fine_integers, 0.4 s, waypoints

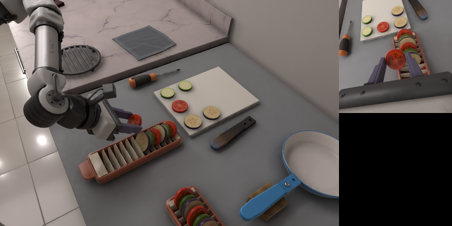R 552 -366 86, 70 -28 -65, -37 -93 0, 45. Base. Camera 258 -687 593, 55 38 -74, 60 -80 3
55164,-36558,8627,26705,-5144,12257,4480,0,0,0

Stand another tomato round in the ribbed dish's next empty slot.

53643,-40022,6498,25874,-4997,13625,4392,8,-1,1
